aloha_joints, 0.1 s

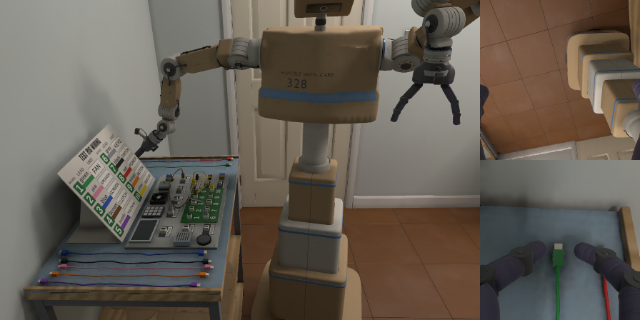R joints -42 82 -49 75 19 -38 -112, 46 -812 45, 17 -74 -65, -98 -22 0, 24, tips 0 -21 146, 0 21 147. L joints 143 35 -122 103 -84 40 -122, 360 303 416, 0 0 -100, 0 -100 0, 126, tips 0 75 146, 0 -74 147. Torso joints 660. Base. Camera 1364 98 772, -86 -26 -45, -27 96 -5
[2.492, 0.617, -2.132, 1.803, -1.458, 0.705, -2.127, 1.00, 0.000, 0.075, 0.146, 0.000, -0.074, 0.147, -0.734, 1.436, -0.856, 1.317, 0.328, -0.668, -1.960, 0.19, 0.000, -0.021, 0.146, 0.000, 0.021, 0.147, 0.660, 0.000, 0.000, 0.000]

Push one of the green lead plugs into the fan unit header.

[2.493, 0.617, -2.131, 1.805, -1.458, 0.705, -2.125, 1.00, 0.000, 0.075, 0.146, 0.000, -0.074, 0.147, -0.719, 1.416, -0.854, 1.299, 0.327, -0.662, -1.977, 0.19, 0.000, -0.020, 0.146, 0.000, 0.020, 0.146, 0.660, 0.000, 0.000, 0.000]
